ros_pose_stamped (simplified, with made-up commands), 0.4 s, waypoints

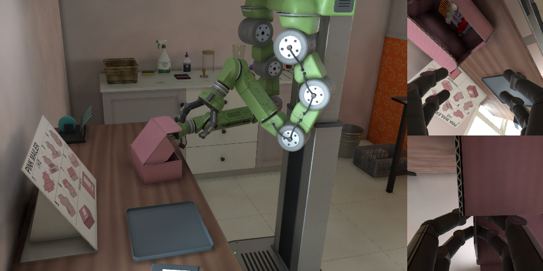R 526 -97 908, 97 21 -9, -21 98 0, 0, tips 19 -6 145, 18 6 145, -18 7 146, -18 -5 146. L 394 105 1009, 63 15 -77, -67 59 -44, 79, tips 19 48 147, 18 -47 147, -18 -47 147, -18 47 147. Base. Camera 621 1380 1475, -19 -91 -36, -98 20 2
right_pose: {position: {x: 0.5258, y: -0.0970, z: 0.9079}, orientation: {x: -0.077, y: 0.734, z: 0.069, w: 0.672}}
right_gripper: {position: 0.0000}
right_thumb: {thumb_x: 0.0185, thumb_y: -0.0064, thumb_z: 0.1445}
right_index: {index_x: 0.0184, index_y: 0.0057, index_z: 0.1453}
right_middle: {middle_x: -0.0184, middle_y: 0.0066, middle_z: 0.1460}
right_ring: {ring_x: -0.0184, ring_y: -0.0054, ring_z: 0.1460}
left_pose: {position: {x: 0.3944, y: 0.1054, z: 1.0090}, orientation: {x: -0.442, y: 0.829, z: -0.088, w: 0.331}}
left_gripper: {position: 0.0785}
left_thumb: {thumb_x: 0.0185, thumb_y: 0.0477, thumb_z: 0.1468}
left_index: {index_x: 0.0184, index_y: -0.0468, index_z: 0.1470}
left_middle: {middle_x: -0.0184, middle_y: -0.0468, middle_z: 0.1467}
left_ring: {ring_x: -0.0184, ring_y: 0.0470, ring_z: 0.1469}
base: {forward: 0.0000, left: 0.0000, turn_left: 0.000}

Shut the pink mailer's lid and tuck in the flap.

right_pose: {position: {x: 0.5261, y: -0.0973, z: 0.9065}, orientation: {x: -0.077, y: 0.735, z: 0.069, w: 0.671}}
right_gripper: {position: 0.0002}
right_thumb: {thumb_x: 0.0188, thumb_y: 0.0185, thumb_z: 0.1293}
right_index: {index_x: 0.0184, index_y: -0.0311, index_z: 0.1187}
right_middle: {middle_x: -0.0184, middle_y: -0.0320, middle_z: 0.1168}
right_ring: {ring_x: -0.0184, ring_y: 0.0356, ring_z: 0.1140}
left_pose: {position: {x: 0.4448, y: 0.0853, z: 1.0365}, orientation: {x: -0.630, y: 0.755, z: -0.078, w: 0.165}}
left_gripper: {position: 0.0858}
left_thumb: {thumb_x: 0.0185, thumb_y: 0.0513, thumb_z: 0.1464}
left_index: {index_x: 0.0184, index_y: -0.0506, index_z: 0.1468}
left_middle: {middle_x: -0.0184, middle_y: -0.0514, middle_z: 0.1465}
left_ring: {ring_x: -0.0184, ring_y: 0.0507, ring_z: 0.1467}
